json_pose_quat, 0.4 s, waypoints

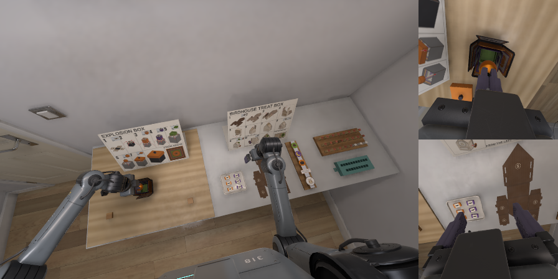R 359 -293 202, 0 0 -100, 0 -100 0, 94. L 350 356 147, 0 0 -100, -100 -1 0, 5. Base. Camera 215 -11 990, 35 -7 -93, -20 -98 0
{"right": {"position": [0.359, -0.293, 0.202], "rotation": [0.000, -1.000, 0.000, 0.000], "gripper": 0.094}, "left": {"position": [0.350, 0.356, 0.147], "rotation": [0.000, 0.711, -0.704, 0.001], "gripper": 0.005}, "base": [0.000, 0.000, 0.000]}

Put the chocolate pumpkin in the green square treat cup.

{"left": {"position": [0.351, 0.355, 0.113], "gripper": 0.000}}
